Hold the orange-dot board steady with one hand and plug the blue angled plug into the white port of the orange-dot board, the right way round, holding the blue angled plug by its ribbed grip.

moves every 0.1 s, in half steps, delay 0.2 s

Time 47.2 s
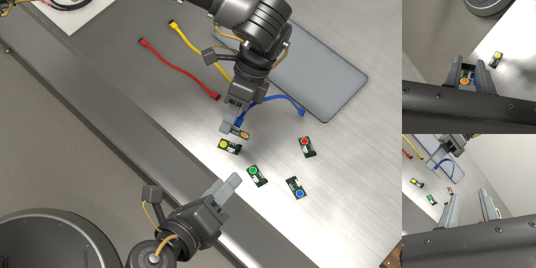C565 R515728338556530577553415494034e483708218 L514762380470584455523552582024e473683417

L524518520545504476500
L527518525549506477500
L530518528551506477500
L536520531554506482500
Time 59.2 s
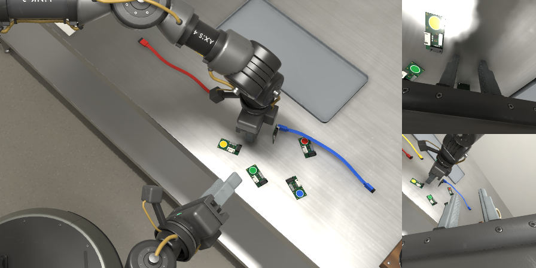C565 R515728338556530577553415494034e483708218 L531795393503600499538500593034e475698408

hold
hold
hold
hold
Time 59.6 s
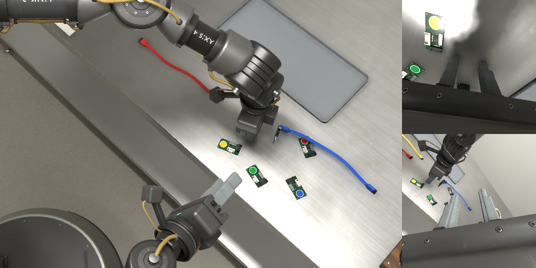C565 R515728338556530577553415494034e483708218 L531795393503600499538500593034e475698408

hold
Le498510501
Le496522501
Le496528499
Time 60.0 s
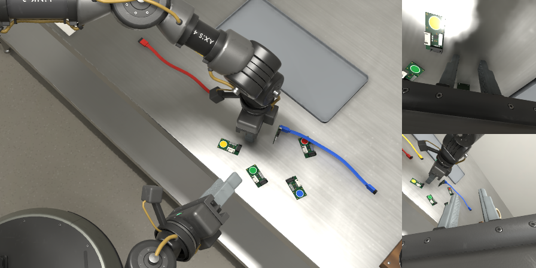C565 R515728338556530577553415494034e483708218 L531795393503600499538499593034e475698408

L500500502e497530495
Le496528493
Le496526491
Le496522491
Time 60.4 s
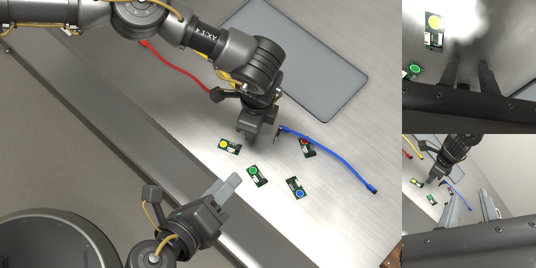C565 R515728338556530577553415494034e483708218 L531795394503600499538500593034e474703408

Le496522491
hold
Le498516493
hold
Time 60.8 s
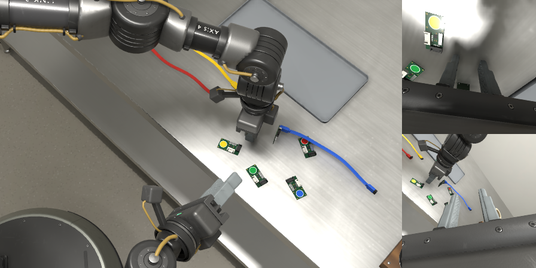C565 R515728338556530577553415494034e483708218 L531795394503600499538500593034e473707406

Le497518497
hold
Le496518501
Le492520506
